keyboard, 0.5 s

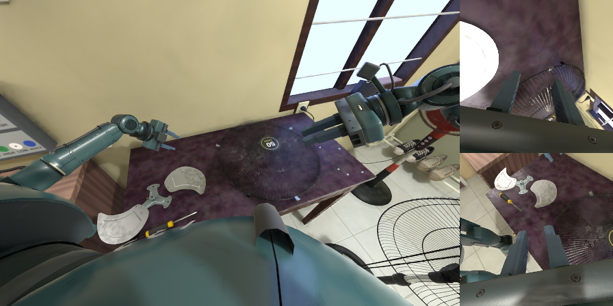R 190 256 280, -76 64 15, 19 0 98, 24. L -245 481 486, 45 80 41, 32 -56 76, 44. Base. Head 11 49. Camera 1394, 0 75 66, 100 0 0

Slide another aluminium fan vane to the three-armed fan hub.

L> f24 s10 k22 q27 l13
